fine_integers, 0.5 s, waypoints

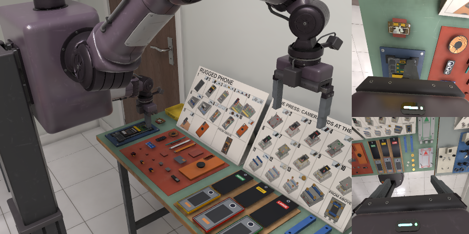R 424 -447 453, 0 0 -100, 0 -100 0, 110. L 496 406 29, 1 1 -100, 0 -100 -1, 0. Base. Camera -194 -896 838, 48 74 -47, 82 -57 -6
42412,-44727,45273,-31392,-1,21,11000,49566,40640,2872,-31359,-73,-163,0,0,0,0

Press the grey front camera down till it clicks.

42566,-44651,45256,-31407,-1,20,11000,49462,40487,2512,-31407,-55,-73,0,1,22,1
